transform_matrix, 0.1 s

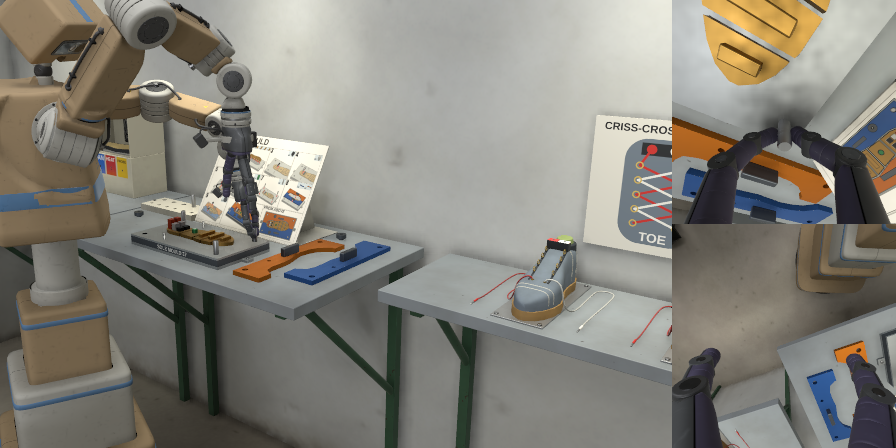R 327 -345 255, 0 0 -100, 0 100 0, 126, tips 0 -74 146, 0 74 147. L 508 41 55, 15 -14 -98, 59 81 -2, 9, tips 0 14 146, 0 -12 146. Base. Camera -139 -1639 593, 45 85 -28, 88 -47 0
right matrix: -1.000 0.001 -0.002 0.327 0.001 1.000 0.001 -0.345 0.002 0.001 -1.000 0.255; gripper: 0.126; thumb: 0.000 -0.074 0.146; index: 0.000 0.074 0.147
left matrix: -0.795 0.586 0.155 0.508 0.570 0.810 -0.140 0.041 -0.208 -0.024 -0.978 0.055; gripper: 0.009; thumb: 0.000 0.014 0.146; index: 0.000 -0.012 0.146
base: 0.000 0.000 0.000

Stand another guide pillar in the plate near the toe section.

right matrix: -1.000 0.001 -0.002 0.327 0.001 1.000 -0.001 -0.345 0.002 -0.001 -1.000 0.255
left matrix: -0.795 0.586 0.155 0.507 0.569 0.810 -0.141 0.041 -0.208 -0.024 -0.978 0.055; gripper: 0.000; thumb: 0.000 0.010 0.145; index: 0.000 -0.006 0.144
